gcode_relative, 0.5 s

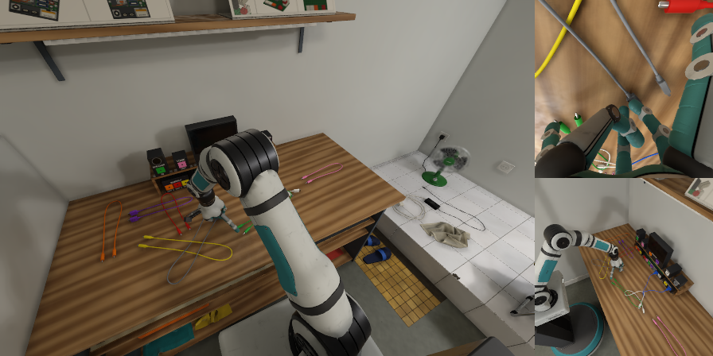R 613 134 24, 12 -10 -99, 77 -61 16, 25, tips 0 28 100, 111 -36 129, 10 13 147, -10 14 147, -111 -36 130. Base. Camera 18 154 783, 67 -30 -68, -41 -91 0

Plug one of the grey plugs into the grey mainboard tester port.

G91 G1 X-1.2 Y-0.9 Z-2.1 A0.0 B0.0 C0.0 S40.2
M100 (middle) 6.2 9.9 0.0
M100 (ring) -6.3 9.3 -2.0
